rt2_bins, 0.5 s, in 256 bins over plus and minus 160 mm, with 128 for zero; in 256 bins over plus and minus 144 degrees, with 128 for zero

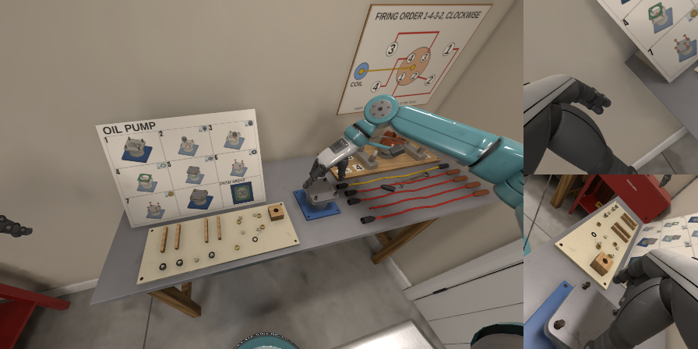R 473 -290 99, 0 0 -100, 1 100 0, 71, tips 16 -11 123, 16 105 124, 5 45 82. L 398 410 151, 0 0 -100, -100 0 0, 96, tips 15 12 123, 21 -106 124, 4 -106 125. Base. Head -14 44. Camera 169 -20 481, 69 -18 -70, -25 -97 0

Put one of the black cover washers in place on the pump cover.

0 125 136 127 128 128 127 106 128 137 129 127 120 129 129 128 126 128 128 128 128 128 128 0 128 128 128 128 128 128 128 128 128 128 128 128 128 128
